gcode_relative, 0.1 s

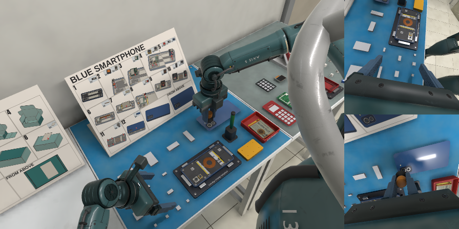R 449 -302 867, 0 0 -100, -26 -97 0, 23. L 403 9 867, -16 -62 -76, -97 26 0, 100. Base. Camera 151 191 1525, 46 -48 -75, -77 -64 -7

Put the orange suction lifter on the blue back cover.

T1 G91 G1 X1.4 Y-22.5 Z-3.6 A0.0 B0.0 C0.0 S0.2
